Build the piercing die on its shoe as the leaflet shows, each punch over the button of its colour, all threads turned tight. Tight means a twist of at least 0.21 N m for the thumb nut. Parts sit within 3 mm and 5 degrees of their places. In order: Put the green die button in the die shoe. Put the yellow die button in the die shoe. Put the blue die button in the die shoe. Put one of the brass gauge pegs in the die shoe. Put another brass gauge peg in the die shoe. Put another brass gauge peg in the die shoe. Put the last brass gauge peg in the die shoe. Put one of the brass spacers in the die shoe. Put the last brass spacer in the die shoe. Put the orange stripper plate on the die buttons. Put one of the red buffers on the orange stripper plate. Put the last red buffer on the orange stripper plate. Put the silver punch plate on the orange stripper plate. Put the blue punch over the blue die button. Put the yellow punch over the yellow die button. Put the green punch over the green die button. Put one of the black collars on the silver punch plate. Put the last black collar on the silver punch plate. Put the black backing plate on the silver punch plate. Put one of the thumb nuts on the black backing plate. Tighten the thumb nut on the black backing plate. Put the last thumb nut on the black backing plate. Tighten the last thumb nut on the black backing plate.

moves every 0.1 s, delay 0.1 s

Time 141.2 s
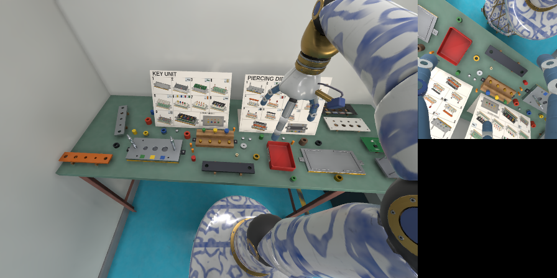C552 R555581335500600501400500500142t500418647i571541647m429541647e547530254

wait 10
B501504499
B504515496
B509530491
B513542487
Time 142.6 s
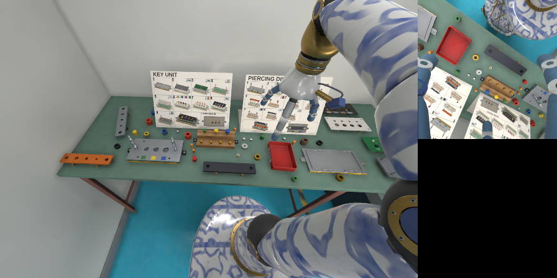C552 R555581335499600501400499500142t500418647i571541647m429541647e547530254

B514548486
B514548486
B513543487
B510533490
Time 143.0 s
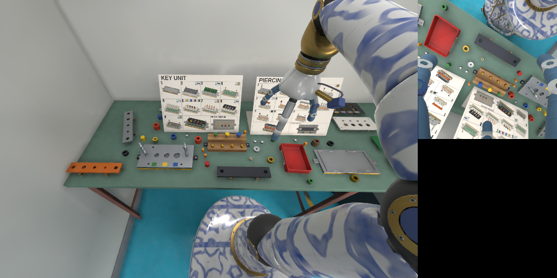C552 R555581335500600501400500500142t500418647i571541647m429541647e549530254

B506519494
hold
hold
hold
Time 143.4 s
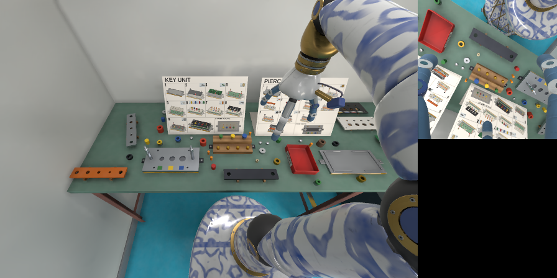C552 R555581335500600501400500500142t500418647i571541647m429541647e546530254

hold
hold
hold
R505504499500503500500t500503500i498499500m502499500
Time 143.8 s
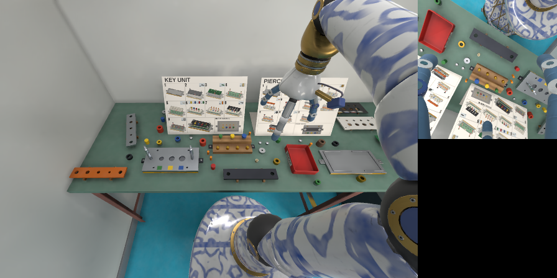C552 R555581335500600501400500500142t500418647i571541647m429541647e547530254

R510510497500506500500t500508500i493496500m507496500
R518516495500510500500t500512500i490494500m510494500
R524521494500513500500t500510500i491495500m509495500
R529526493500516500500t500508500i491495500m509495500
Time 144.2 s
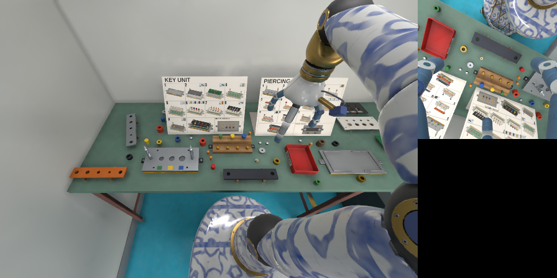C552 R560586333499600501401499511127t500429647i562536647m438536647e547530253

R532530492500518500500t500506500i491495500m509495500
R533531491500519500500t500505500i491495500m509495500
R534531491500520499500t500505500i491495500m509495500
R533530491500520499500t500507500i491495500m509495500
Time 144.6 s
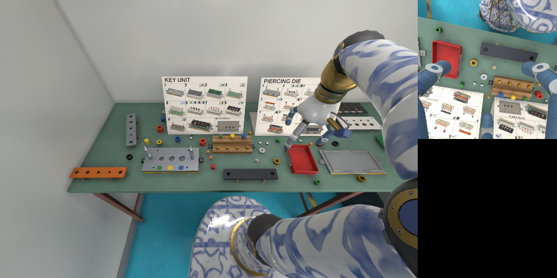C552 R573598330499600501407499536105t500437647i551530647m449530647e547530253

R533530491500519499500t500508500i491495500m509494500
R533530492500519500500t500508500i490494500m510494500
R534531492500519499500t500508500i490494500m510494500
R534531492500519499500t500508500i490494500m511494500
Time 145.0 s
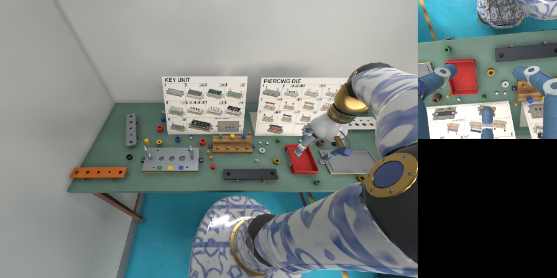C552 R587611326499600500421499561081t500446647i540523647m460523647e545530258

R533530491500519499500t500508500i489494500m511494500
R533530491500519499500t500511499i489494499m511494499
R534531492500519499500t500512499i495497499m505497499
R533531492500519499500t500512500i495497500m504497500
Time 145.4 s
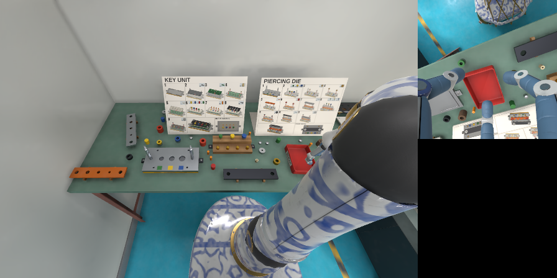C552 R601624323499600500440499580054t500459647i527516647m473516647e545530272

R533532492500519499500t500511500
R531533492500519500500t500505499i491495497m509495497
R527534493500518500500t500501500i499499500m501500500
R519535496500515499500t500503499i497498499m503499499
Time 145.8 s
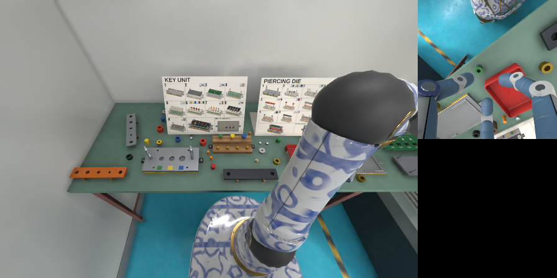C552 R615638319499600500465500594037t500470646i521512645m478512645e549535290

R510532497500510499500t500510497i490494496m510494496
R504526499500505499500t500500501i502501500m499501500
R501519500t500498502i505503502m495503502
R500510501
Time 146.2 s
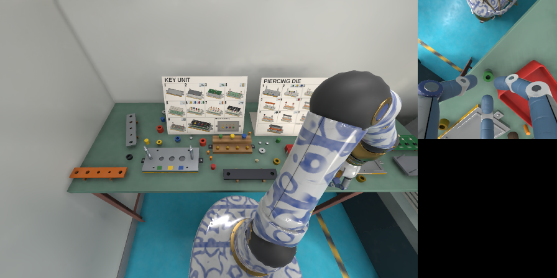C552 R619651318500600500477500597030t500474646i519511645m481511645e555540301

Re499502504
hold
R499499500
R500500500
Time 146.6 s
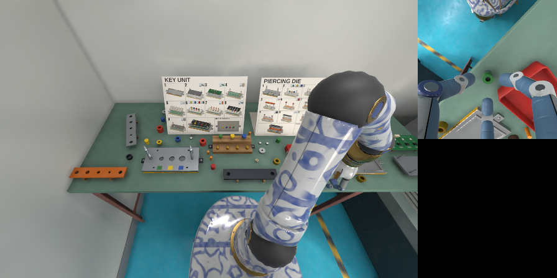C552 R619652318500600500477500597039t500472647i523514647m476514647e555542303

R504503504
R507507508
R506511508
R504514504
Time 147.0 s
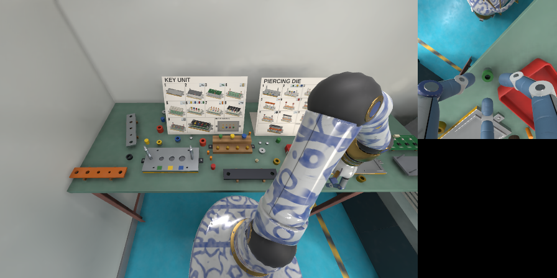C552 R621654320500600500477500597040t500472647i524514647m476514647e557543304

R501516501
R500516500t500504500i497498500m503498500
R500515500t500504499i496498499m504498499
R500512500t500511496i487493495m513493495
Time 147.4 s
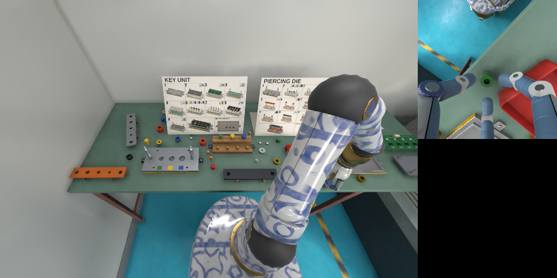C552 R621661321500600500477500597036t500474647i522513647m477513647e560546308

R500509500t500502499i498499499m502499499
R500506500t500506498i493496497m507496497
Rt500497502i505503503m496502503
R500500500
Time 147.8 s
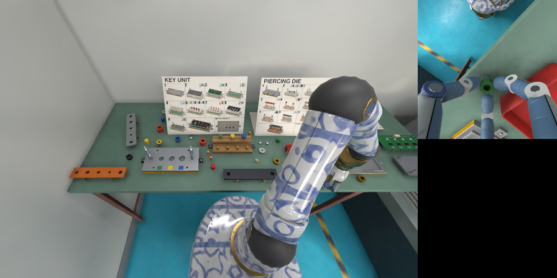C552 R621665321500600500477500597021t500480645i515509644m485509644e562548309

Rt500499501i502501502m498501502
Rt500504501i497498501m503498501
Ri496497500
Rt500504500i496497500m504497500
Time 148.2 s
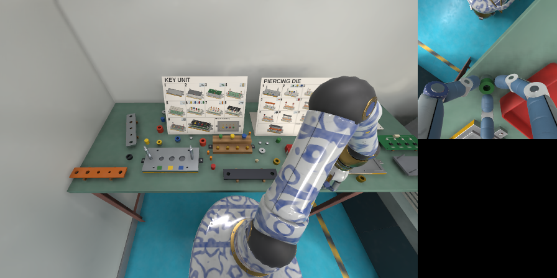C552 R621664321500600500477500597023t500480647i517510647m483510647e562548309

Rt500506500i495497500m505497500
Rt500501500i495497500m505497500
Rt500507496i490494494m510494494
Rt500515492i481489487m520489487
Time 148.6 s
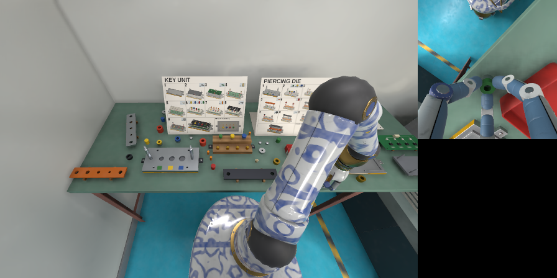C552 R621664321500600500477500597018t500482647i514508648m486508648e562548309

Rt500522487i474486480m526486480
R500500500t500521488m525487482
Ri475486482
Rt500519489i475485482m525488483
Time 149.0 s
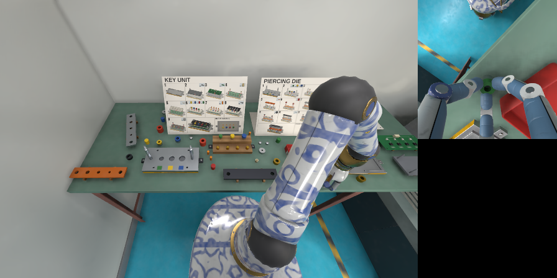C552 R621665321500600500477500597014t500485646i513508646m487506646e562548309

hold
R500499500
R500495500
R500489500
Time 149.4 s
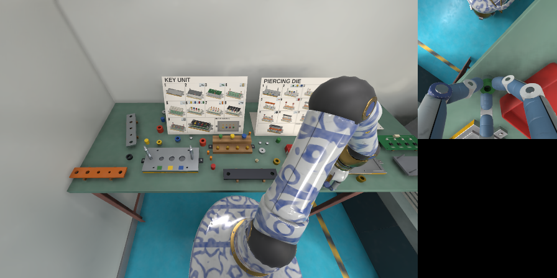C552 R621664321500600500477500597014t500485646i514508646m487506646e562548309

R500477500
R497467500
R482464503500501501500i475484482m526489483e475482482
R465469505500503501500e467480477
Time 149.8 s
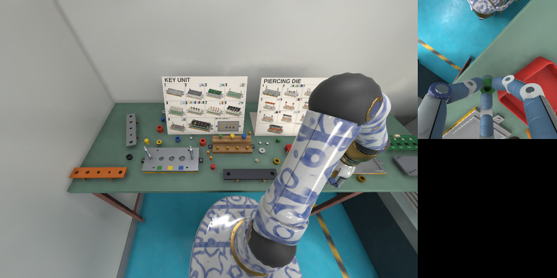C552 R620654321500600500477500597014t500485646i514508646m487506646e558544305

R452478508500503501500e466480472
R446486508500503501500
R444491509500503501500
R444492509500503501500
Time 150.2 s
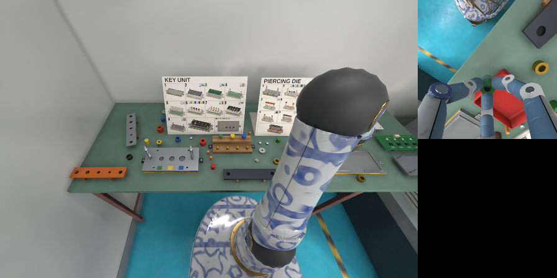C552 R601645324500600501481499598014t500485646i514507646m488507646e545536294

R444492509500503501500
R444492508500503501500
R444492509500503501500
R444491509500503502500
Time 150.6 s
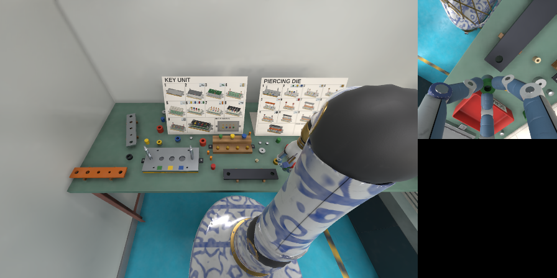C552 R577642328499600501486499599014t500485646i514507646m488507646e541530276

R444491509501503502500
R444492509501503501500
R444492509501503501500
R443492509500503502500
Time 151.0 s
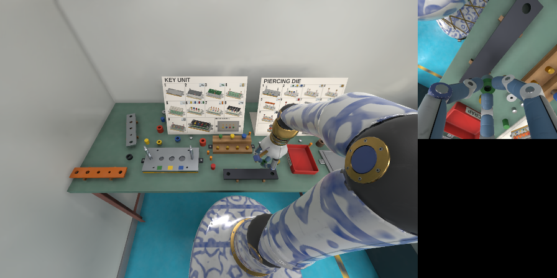C552 R554639332499600502490498599014t500485646i514507646m488507646e544529265

R444492509500503502500
R444492509500503502500
R443491510501503502500
R443492509501503502500t500519490i474485481m525489483
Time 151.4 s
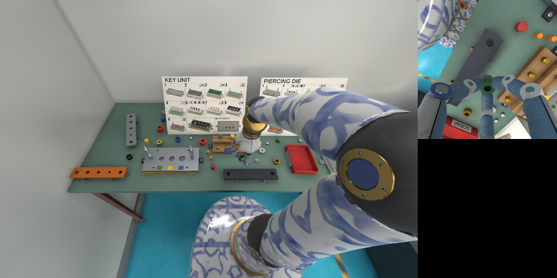C552 R531636336497600502494497600014t500485646i514507646m488507646e542529265

R443492509500503502500
R444492510500503502500
R443492510501504502500
R443492510
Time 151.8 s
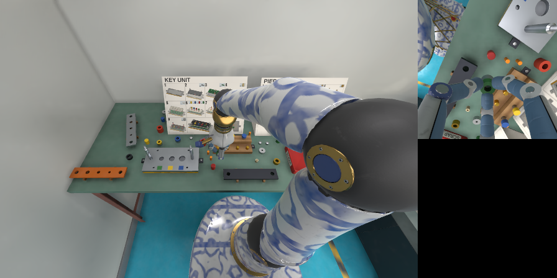C552 R508632339496600503499497600014t500485646i514507646m488507646e536530270

R443493510500503502500
R443494510500503502500
R444497509501503502500e467508514
R443502509501503501500e464510514
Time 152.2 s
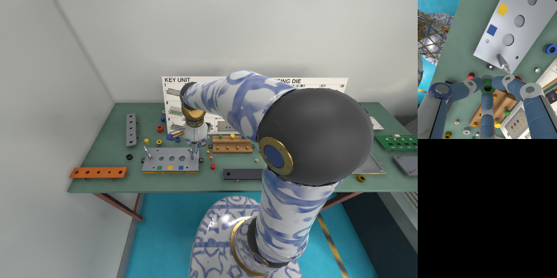C552 R484629343495600504504496600014t500485646i514507646m488507646e526531276

R443507509501503501500e463513516
R444511510500503502500e463516517
R445513510500503502500
R448517509501503502500
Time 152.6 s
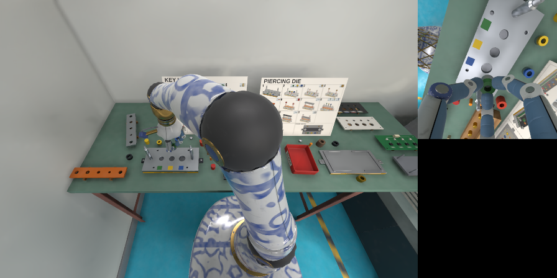C552 R461632347495600504508496600014t500485646i514507646m488507646e510537283

R456528508501503502500
R468538506
R483542504
R494539502
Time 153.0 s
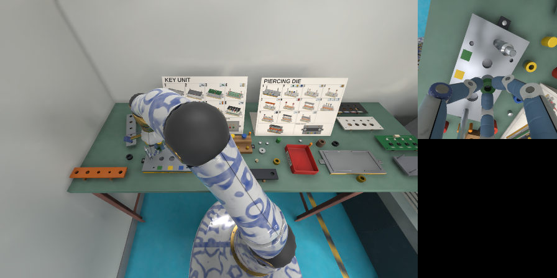C552 R445645350494600505511496599014t500485646i514507646m488507646e496546289

R500531500
R501521501
R501510500
R501504500t501518490i473485480m525490484
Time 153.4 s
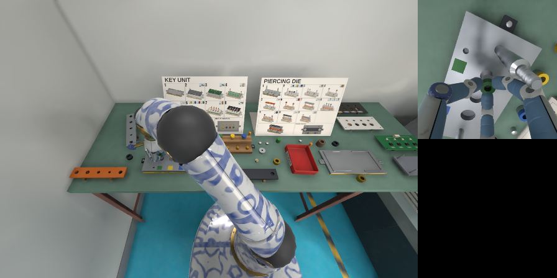C552 R444656350493600505511496599014t500485646i514507646m488507646e492550293

hold
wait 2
R499501500
R497503500
R498505500
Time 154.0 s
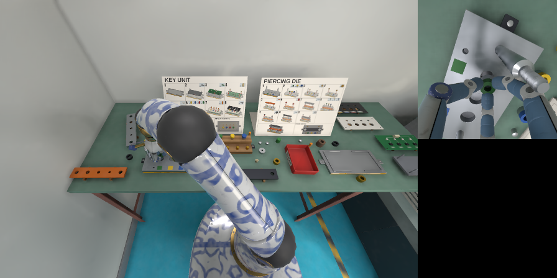C552 R444657350493600505511496599014t500485646i514507646m488507646e491551293

R500505499
R502505499
R501505499
R500506500
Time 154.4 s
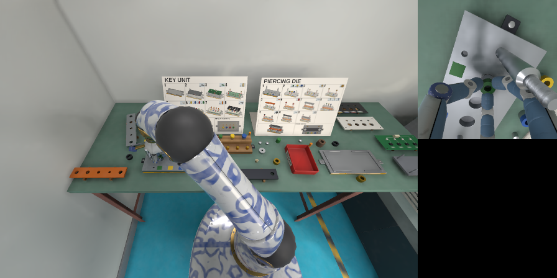C552 R443659350493600505511496599014t500485646i514507646m488507646e491551294

R500506500
R500505500
R500503500
hold
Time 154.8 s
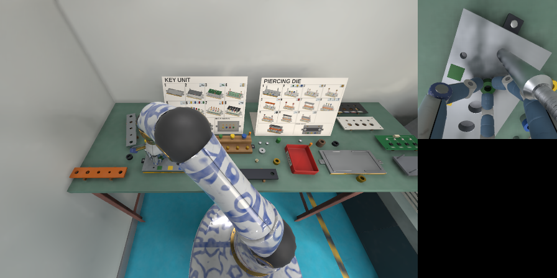C552 R443661350493600505511496599014t500485646i514507646m488507646e490552294

R500500500
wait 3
Rt501518490i473485479m524489484
Rt501518490
Rt501513494i480489487m518492490
Rt500504498i494496497m506498497
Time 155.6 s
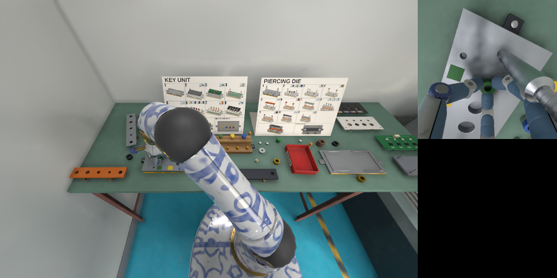C552 R443661350493600505511496599014t500485646i514507646m488507646e490553294

Rt500499500i500500501m499500500
Rt500499500i501500500m499501500
Rt500498500i501501500m499501500
Rt500498500i501501499m498501500
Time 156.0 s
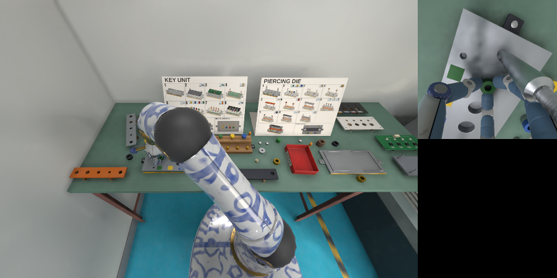C552 R443661350493600505511496599018t500483646i516509647m486508646e490552294

Rt500493500i505503499m493504500
Rt500490500i506504499m490506500
Rt500489501i505503500m489506501
Rt500491501m491504501
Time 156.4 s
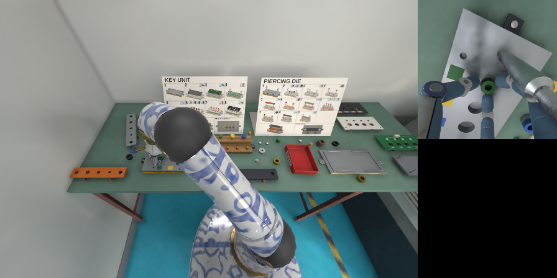C552 R443661350493600505511496599029t500477645i520511646m481511646e490553294

R501498500t500494501m494503501
R501492500t500499500i498500500m499500500
R500484500t500509498i490495497m511494497
R500472500t500517494i481490491m521488491
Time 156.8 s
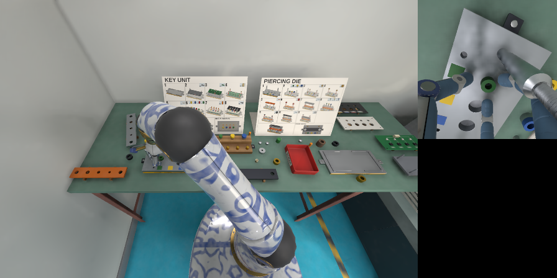C552 R444660350493600505511496599042t500469646i522513646m474515646e490552294

R500463500500501500500t500500501i503501501m500500501
R500454500t500496502m493504503
R499453502500502500500t500491503i513508504m488507504
R497460510499507499500t500494501i508505501m493504501
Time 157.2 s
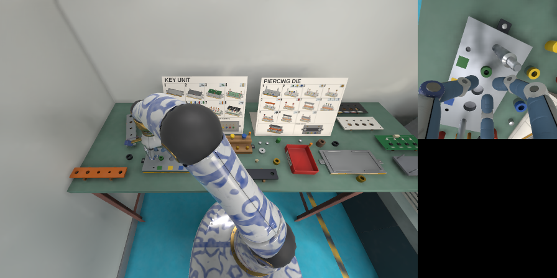C552 R443646350493600505512496599028t500476645i518510645m481511645e495547290

R495473519498513499500t500496501
R492489527498517499500
R490501532498518499500
R490511532498518499500
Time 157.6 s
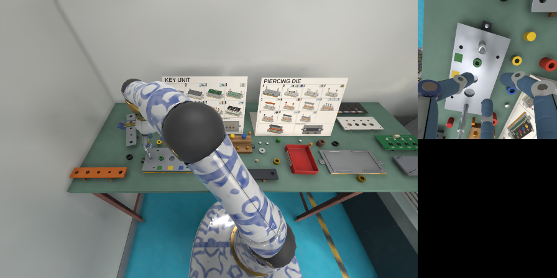C552 R441634356494600504528497596043t500470647i525515646m475514646e494548293

R491518530498517499500
R492523526499517499500
R493527523499518499500
R494530520499518499500
